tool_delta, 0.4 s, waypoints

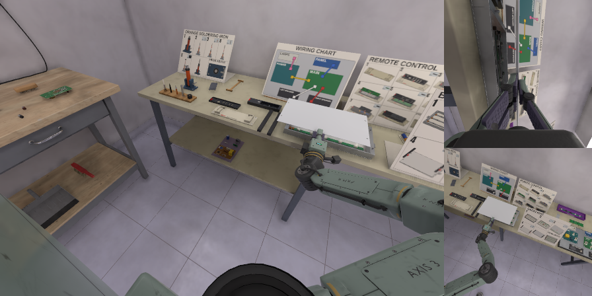R 402 456 557, 48 -3 88, -1 -100 -3, 2. Base. Camera 528, 0 70 72, 100 0 0

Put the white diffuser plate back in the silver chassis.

R461480505499499500499 B500500500
